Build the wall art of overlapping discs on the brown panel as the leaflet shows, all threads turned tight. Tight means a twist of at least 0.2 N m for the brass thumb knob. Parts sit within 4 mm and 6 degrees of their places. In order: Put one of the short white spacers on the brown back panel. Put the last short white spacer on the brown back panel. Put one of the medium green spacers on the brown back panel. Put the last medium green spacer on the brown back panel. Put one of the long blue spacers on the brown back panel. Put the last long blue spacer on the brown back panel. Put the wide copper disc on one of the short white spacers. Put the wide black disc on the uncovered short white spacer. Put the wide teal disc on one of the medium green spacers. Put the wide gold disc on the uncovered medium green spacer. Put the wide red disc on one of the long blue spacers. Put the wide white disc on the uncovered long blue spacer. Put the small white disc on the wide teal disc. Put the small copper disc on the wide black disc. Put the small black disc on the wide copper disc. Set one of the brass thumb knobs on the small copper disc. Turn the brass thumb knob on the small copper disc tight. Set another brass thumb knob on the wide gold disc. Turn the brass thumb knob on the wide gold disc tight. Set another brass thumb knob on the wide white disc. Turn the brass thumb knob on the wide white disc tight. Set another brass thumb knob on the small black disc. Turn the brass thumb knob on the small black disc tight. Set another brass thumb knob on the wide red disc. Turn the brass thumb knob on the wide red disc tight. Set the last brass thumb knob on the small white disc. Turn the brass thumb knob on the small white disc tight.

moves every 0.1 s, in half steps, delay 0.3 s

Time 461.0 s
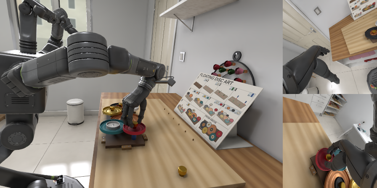C517 R501569385500600500429500429030t515524625i523569625m506569625r490540566l479539559e470507348 L398507514500600500412500453096t515512623i521394624m504394625r487393622l472396602e335502555

R498500501t500506500i500495500m500496500
R498500501500502500500t500506500m500496500
R498500501500510500500t500506500i500495500m500496500
R498500501499520498500t500500499i500499500m500496500
R499500498499540498500m500496500
R499500498500562500500t501506499i500497500m500499500e497504491
R499498498502584499500t502514497i499494498m500497498r500501498l500501498
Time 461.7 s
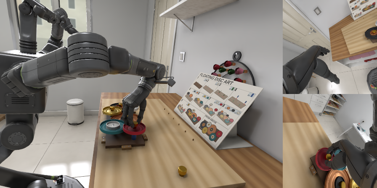C517 R501569385500600500427500431022t515528625i524565626m506565625r490540566l479539559e471508348 L398507514500600500412500453096t515512623i521394624m504394625r487393622l472396602e335502555

R500498500502600499500t502518496i499492498m500495498r500500497l501500497
R499498498500608500500t503518495i498491497m500493497l501500497
R497498499500608500500t503519494i498490497m500492497r500500497l501501497e472546436
R497498499500610500500t504521493i498489496m499491496r500500497l501500498
R497498499502610499500r500500497l500500498
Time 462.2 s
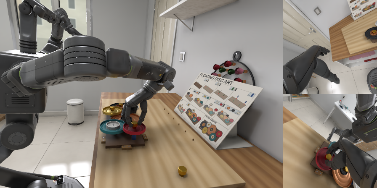C517 R501569385501600500401501484019t514530624i524564626m506564625r490540564l479539558e469510343 L398507515500600500412500453096t515512623i521394624m504394625r487393622l472396602e335502555

R497498499502610499500r500500497l500500498
R496496500502608499500l500500498
R496496500500610500500i498489497r500501497l500501498
R496498501500610500500
R496496501499610498500
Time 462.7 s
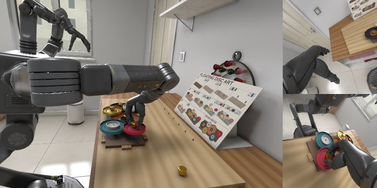C517 R501569385500600499431501573018t514531624i524564625m506564625r490540560l479540554e459521326 L398507514500600500412500453096t515512623i521394624m504394625r487393622l472396602e335502555

R496496501499608498500r499501499l500501499
R496498501499608498500
R499498503499606498500
R499498503499604498500r500501499l500501499
R499498503499604498500
